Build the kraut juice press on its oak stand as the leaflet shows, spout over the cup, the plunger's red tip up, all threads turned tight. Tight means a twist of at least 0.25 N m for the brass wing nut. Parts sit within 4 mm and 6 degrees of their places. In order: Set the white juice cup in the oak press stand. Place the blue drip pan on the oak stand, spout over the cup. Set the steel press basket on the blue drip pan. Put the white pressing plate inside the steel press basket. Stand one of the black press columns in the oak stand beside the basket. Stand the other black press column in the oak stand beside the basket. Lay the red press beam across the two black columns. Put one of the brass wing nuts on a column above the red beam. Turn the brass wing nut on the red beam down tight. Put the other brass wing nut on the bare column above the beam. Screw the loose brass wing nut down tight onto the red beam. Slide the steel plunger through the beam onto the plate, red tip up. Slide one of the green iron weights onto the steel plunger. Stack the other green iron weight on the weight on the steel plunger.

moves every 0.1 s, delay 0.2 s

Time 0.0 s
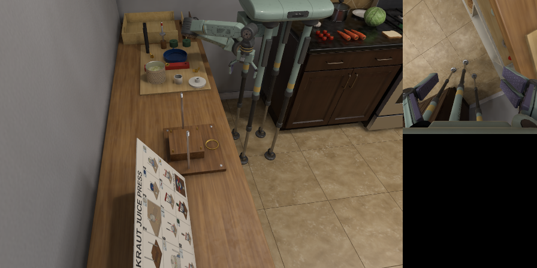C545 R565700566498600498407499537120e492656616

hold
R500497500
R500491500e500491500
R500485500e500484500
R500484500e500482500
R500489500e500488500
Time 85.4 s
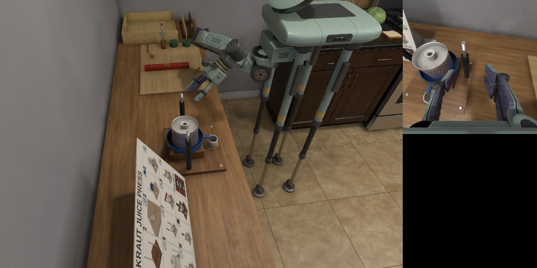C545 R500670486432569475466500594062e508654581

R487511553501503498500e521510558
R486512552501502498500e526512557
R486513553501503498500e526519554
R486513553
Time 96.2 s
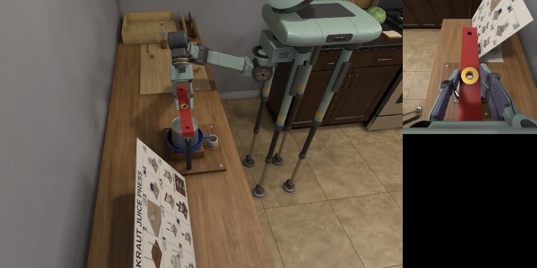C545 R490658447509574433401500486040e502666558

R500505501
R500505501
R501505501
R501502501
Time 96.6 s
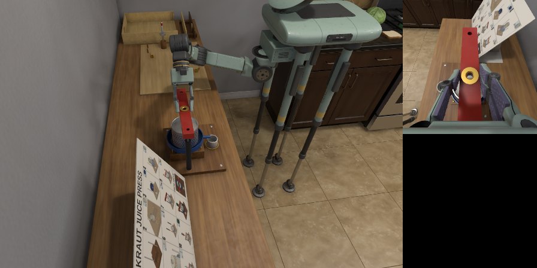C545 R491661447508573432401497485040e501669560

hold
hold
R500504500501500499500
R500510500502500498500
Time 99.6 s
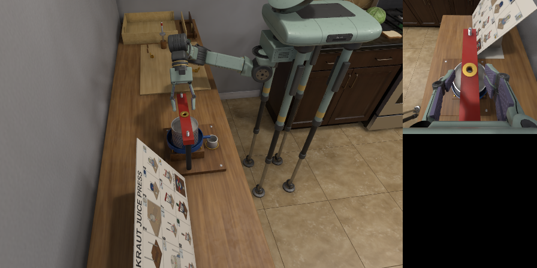C545 R490662452509574433401499485062e501670564

R500484501
R501487499
R500491499
R500494499
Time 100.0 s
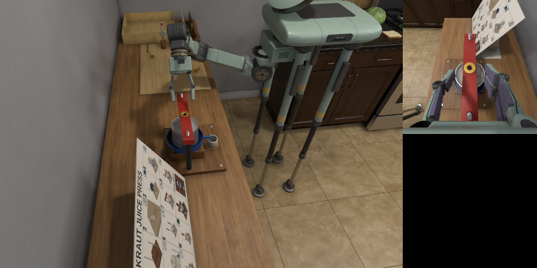C545 R489653456510574433401499485062e503664564

hold
hold
hold
B500501500
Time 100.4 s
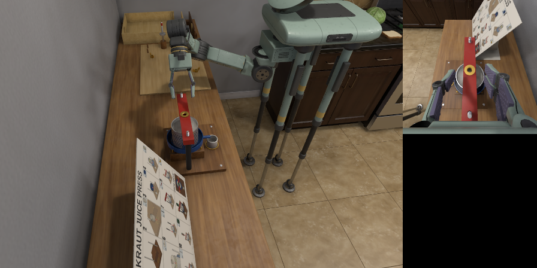C545 R489651455510574433401499485062e503663563

B501506500
B503513500
B504520500
B505526500
B506530500
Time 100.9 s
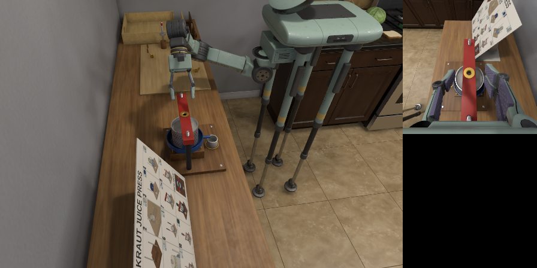C545 R489651452510574433401499485062e503663561

B506534500
B507537500
B507540500
B507540500
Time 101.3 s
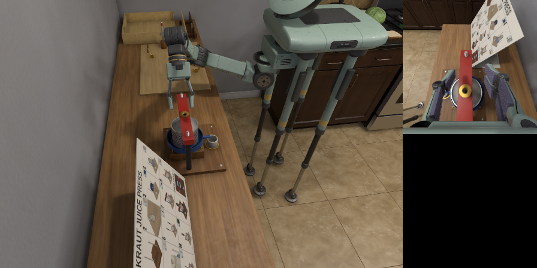C545 R488651438510574433401499485062e502663547

B507540500
B507537500
B507535501
B506532501
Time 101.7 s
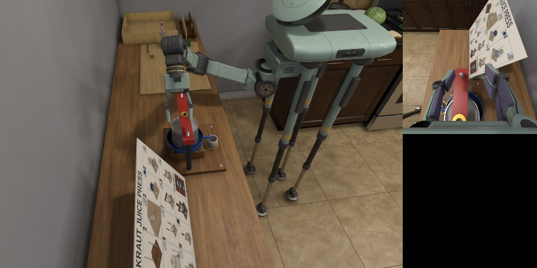C545 R488651418510574433401499485062e502663525

B505527500
B504522500
B503516500
B502509500
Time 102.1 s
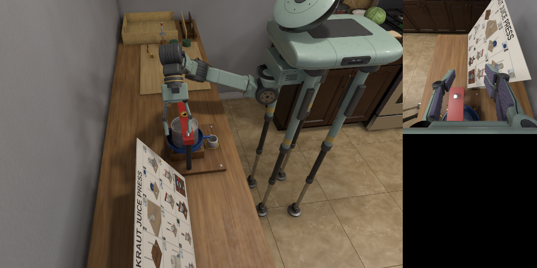C545 R488651406510574434401499485062e501663515

hold
hold
hold
hold
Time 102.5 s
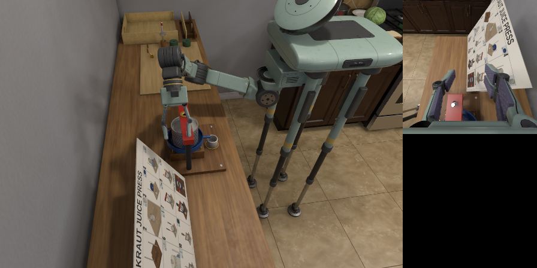C545 R487651403510574433401499485062e501663510

hold
hold
R500496506500501500500
R501492514501502500500
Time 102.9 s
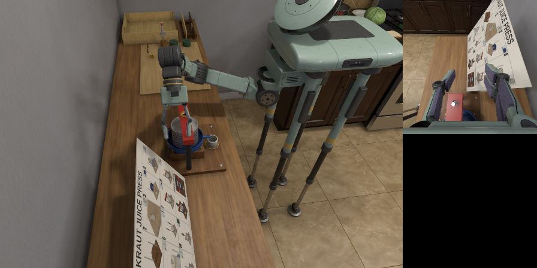C545 R487651403510574433401499485062e501663511

R502490529502504500500
R503491541503506500500
R503494550503507500500
R504498553504507500476
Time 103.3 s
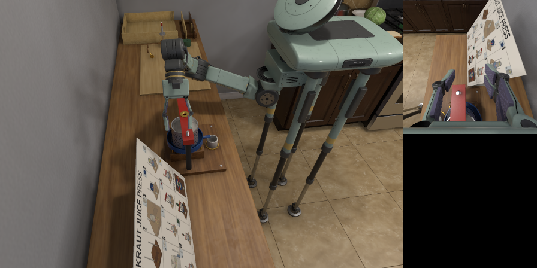C545 R488647414506576435400499491062e502661520

R504501554504507500500
R504503553504507500500
R503506554505507499500e510507540
R503507553505507499500e511508537
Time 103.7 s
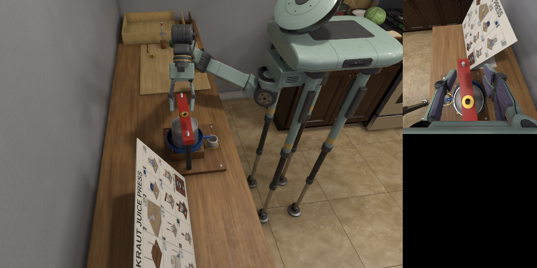C545 R490647438498579438400499502048e505662539

R503509554505508499500e514509540
R504510553505507499500e520504543
R503511553505507499500e526500545
R503512551504507499500e528501542
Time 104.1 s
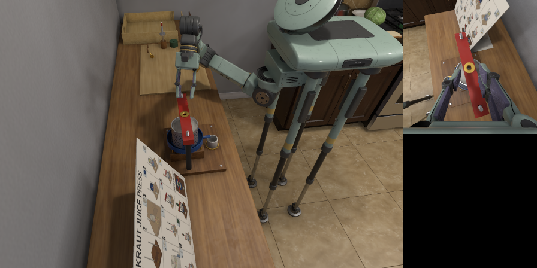C545 R492650458492582443401499512038e510664552

R503513549504507499500e533499542
R503514550505507499500e533501538
R503515551505508498500e536503537
R503516550504507498500e538503534
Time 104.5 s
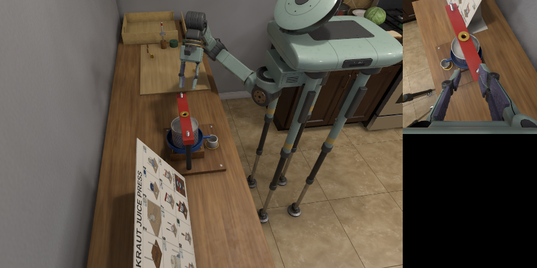C545 R494657483486586450403499525038e526665576

R503516551504507498500e544500533
R503517552505508498500e545501530
R503517551505508499500e546499525
R503518550504507498500e546501522
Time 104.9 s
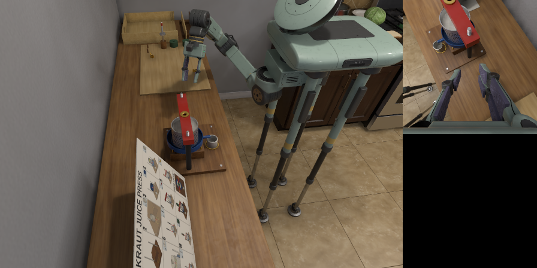C545 R495663503484588456406500535038e540666587

R503518550504507498500e541505518
R503519551504508498500e543502515
R503520551504508498500e542501512
R503519550504507498500e542497508
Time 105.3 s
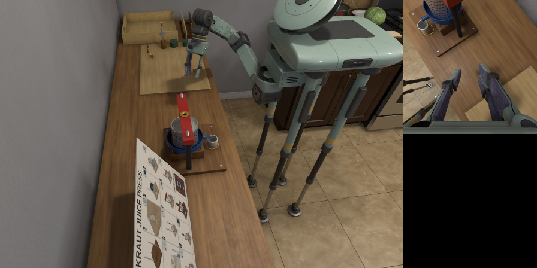C545 R497672528481591464411500546038e565668598

R503520549504507498500e538500506
R503520550504507498500e531503504
R503519549504507498500e531499502
R503520551504508497500e529498501
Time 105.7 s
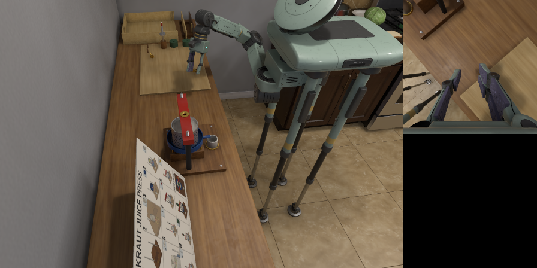C545 R498680547480593470416500555038e578668601

R503520550504508497500e521503501
R502520550504508498500e516507501
R502520549503507498500e517500499
R503519549503507498500e517492497
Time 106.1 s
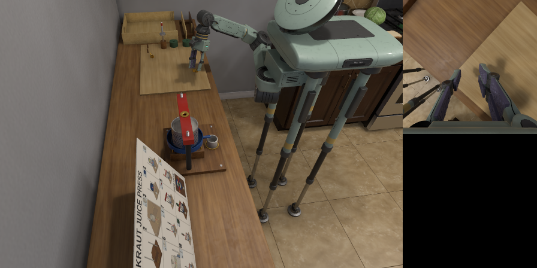C545 R500690572481596478424500565038e591671602

R503519549504507498500e512496498
R502519549504507497500
R501518543503507498500
R501515535502506498500
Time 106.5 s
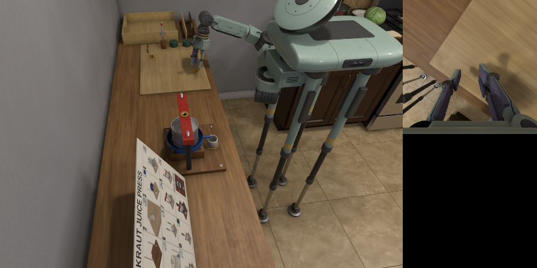C545 R501697591483597483430500572038e597669601

R501511524
R499509515502502499500
R499507506
R499504500
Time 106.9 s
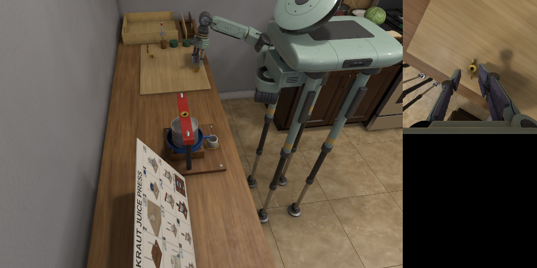C545 R502703605484598486435501576038e597672601

hold
hold
hold
hold
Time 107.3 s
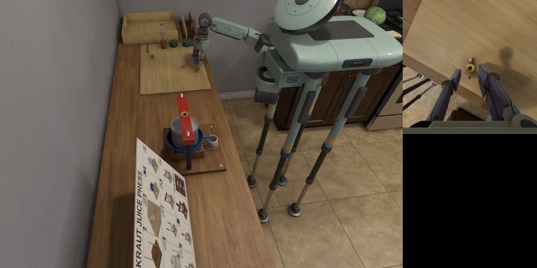C545 R502705605484598487436500577038e597672601

hold
R498506499499503501500
R497511498499505501500
R497514498
R497515498500501500500
R498514498
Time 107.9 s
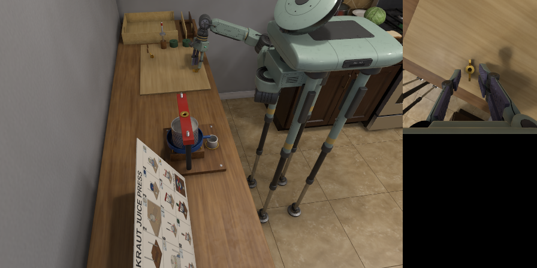C545 R501707605483598487439500579038e597674602

R499511499
R499506500
hold
hold
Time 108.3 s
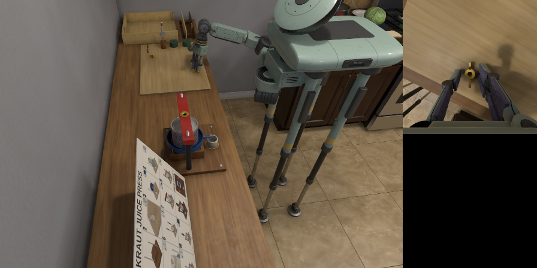C545 R500713604483598487440500580038e597677602

R500500500500500500472
hold
hold
hold
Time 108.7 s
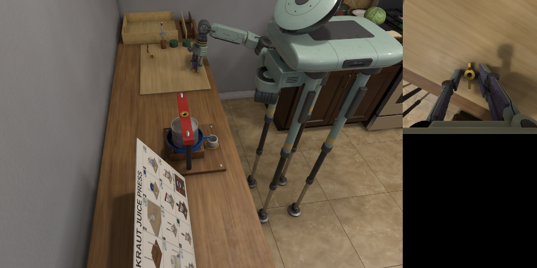C545 R500714604483598487440500580033e597677602

hold
hold
hold
hold
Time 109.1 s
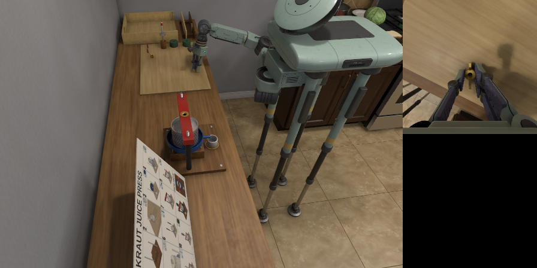C545 R500714604483598487440500580021e597677602

hold
hold
R500490498
R500479495
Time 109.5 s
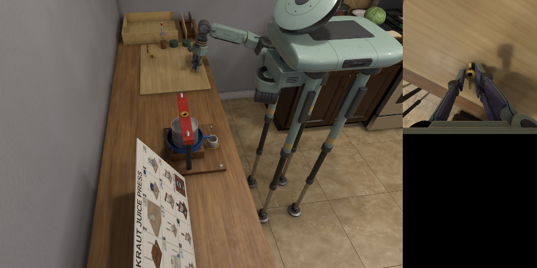C545 R500714604483598487440500580020e597677602

R500472483
R501470470500499500500
R501473460500498500500
R502474454500498500500
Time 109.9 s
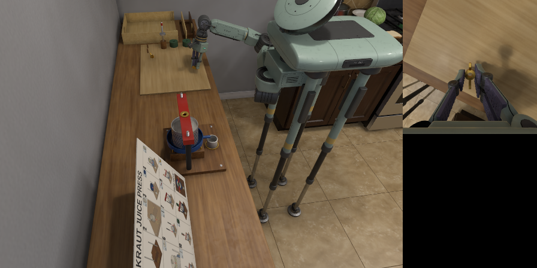C545 R500703597483598487439500579020e596671601

R503477451499497500500
R503480451
R503481451499498499500
R504482451499498499500
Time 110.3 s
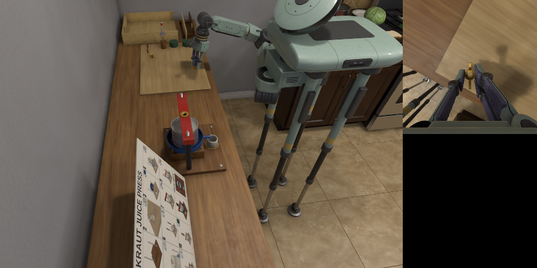C545 R501693576483598487437499577020e595664599

R505483449499497500500e491481494
R505484448
R504484448499498500500e481489496
R504485449499498500500e473495497
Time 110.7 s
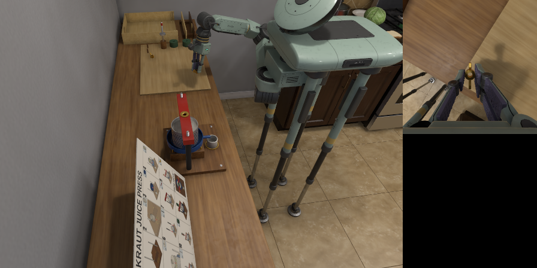C545 R502686557484598486434500575020e592658598

R504485449499498500500e468498497
R505485449500498500500e465495495
R504486449500498500500e461494492
R503487449499498500500e459494489
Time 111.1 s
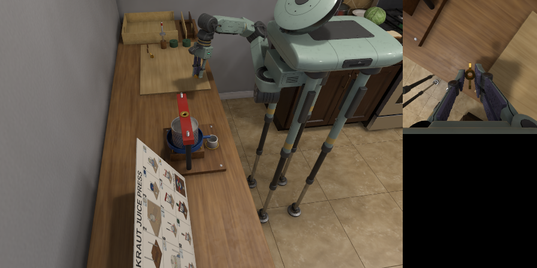C545 R504679535484598486432500574020e581654596

R503487448499498500500e454496486
R503487449499498500500e451496481
R502487448499498500500e453492476
R502487449499498500500e464482471
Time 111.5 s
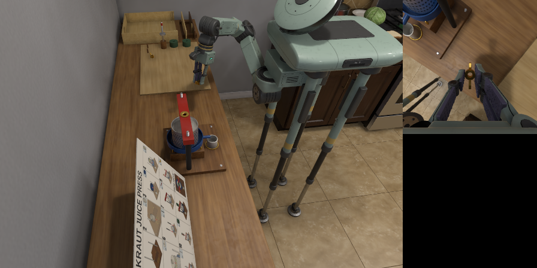C545 R505673512484598485430500572020e563651591

R501487448e465482468
R501488448500499500500e460488464
R500488448500498500500e456493460
R499488448e457496456
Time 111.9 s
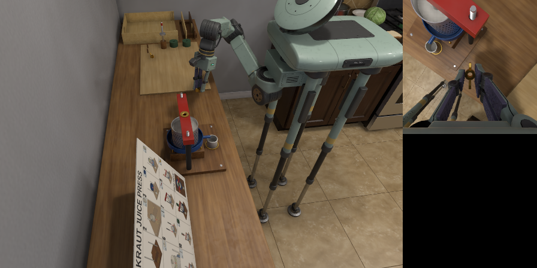C545 R506667487485598485428500570020e540643575

R498488448499499501500e462497454
R497489448499498501500e465499450
R496489448e472497449
R494489448499499500500e475499447
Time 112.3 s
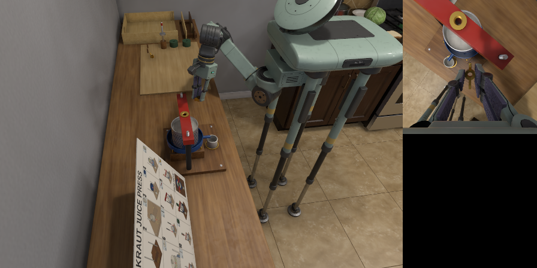C545 R505662464485598485427500568020e523642554

R493489449e483496449
R492491450499499501500e490493450
R490491448e489500445
R489492451499499501500e492502447
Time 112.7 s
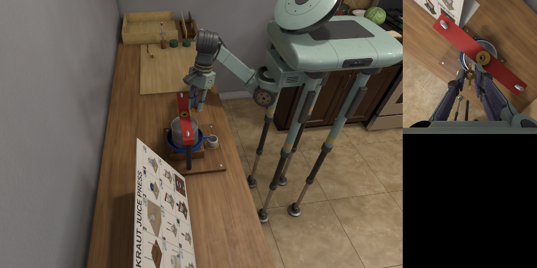C545 R502657441486598484426500567020e514639530

R488495456500499500500
R489496463
R492499475
R494503486
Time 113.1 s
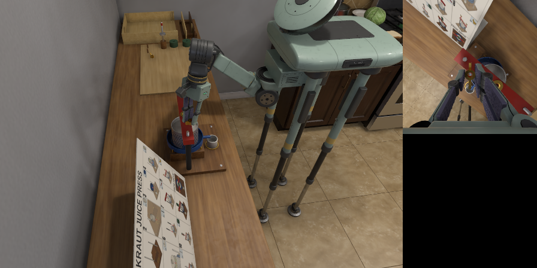C545 R497655421487598485425500566020e513639509

R495504494
R498504498
hold
R500501500
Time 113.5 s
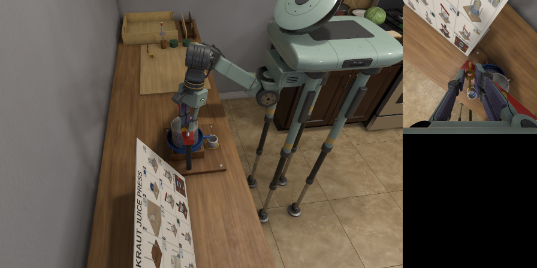C545 R495656417486598484425500566020e513639506

hold
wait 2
R500502500500500499500
R501504500499500498500
R500507500
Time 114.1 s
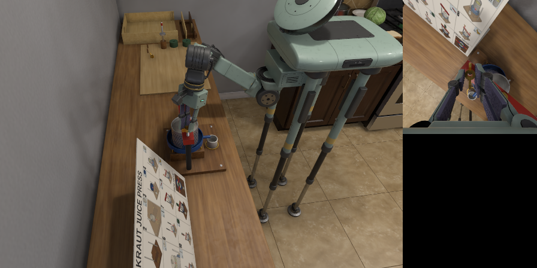C545 R495657417487598484425500566020e512640506

R500508501
R500509500
R500509500
R500506500
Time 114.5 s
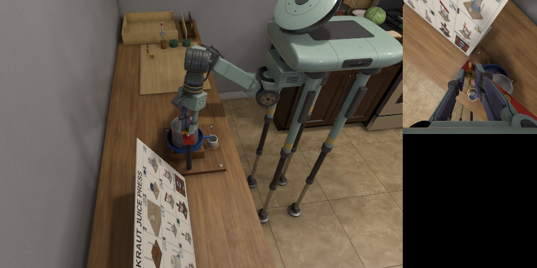C545 R495660417488598483425502566020e511642508

hold
hold
R501501500500500499528
hold
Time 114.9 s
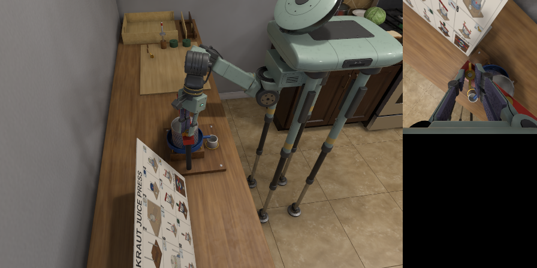C545 R495661417488598483425502566020e511642508

hold
hold
hold
hold
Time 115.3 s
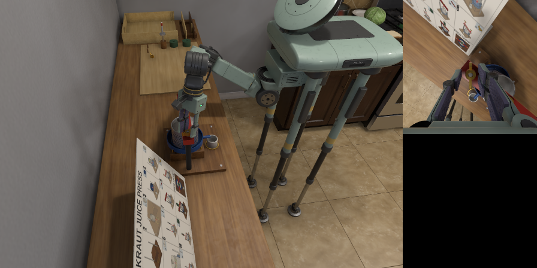C545 R495662417488598483425502566043e511643508

R499500500502500499500
R499501499505500497500
R500502499507500495500
R500502499509500494500
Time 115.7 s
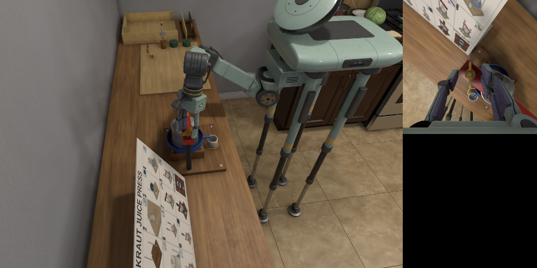C545 R495662418490598485425502566048e511643507

R500502499509500494500
R500502499507499495500
R493502497505499497500
R483501493502498499500
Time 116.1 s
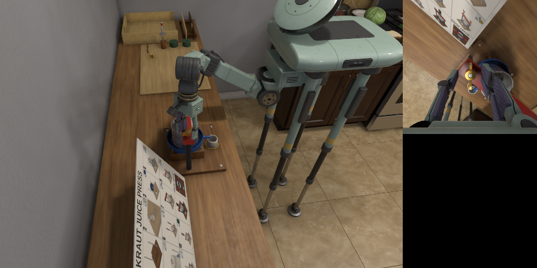C545 R495663417499600498425501566048e512642497

R476501494500498500500
R474501500500497500500e503499493
R479501509500497501500
R485500518500497501500
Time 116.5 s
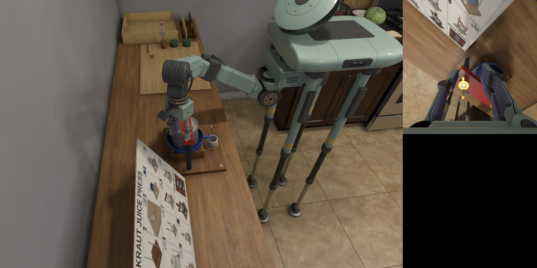C545 R486663415501600501423500563048e514643491

R493501524500497500500
R502501525500498500500
R511501522500498500500
R520500516500497500500
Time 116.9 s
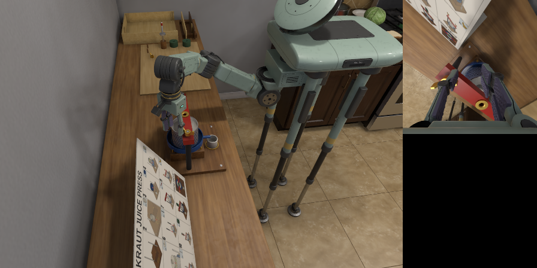C545 R483664424500600500420500560049e511643500

R523500507500497500500
R524500496500497500500
R520500486500496500500
R514500479501496499500
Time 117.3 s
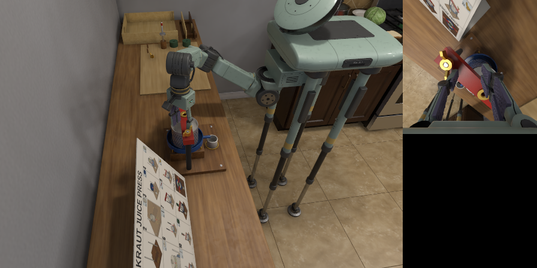C545 R491664428500600500418500558048e511642507

R505500475501497499500
R495500474500497500500
R485500479
R478500485499498500500
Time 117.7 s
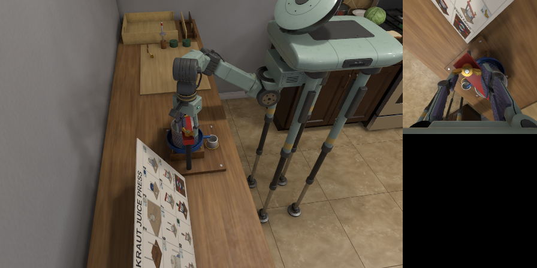C545 R494664418501600501415500553048e513642496

R476500494500497500500
R476500504500497501500
R480500513499497501500
R487501521500497501500
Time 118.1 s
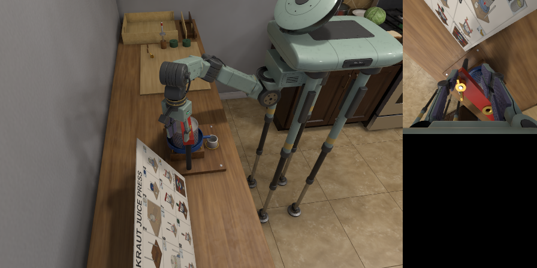C545 R485664415501600501413500549049e514643489

R496501525500497500500
R507500525500497500500
R515499520500497500500
R521499512500497500500
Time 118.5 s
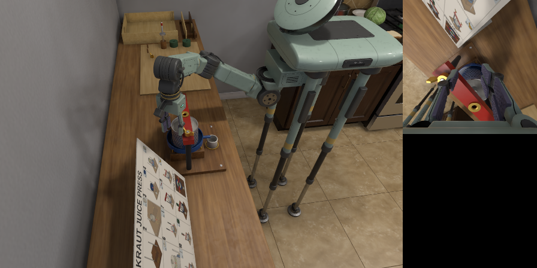C545 R483664424500600500411500545048e511643500

R524500502500497500500
R524500493501497500500
R518500483501497499500
R510500476500497499500
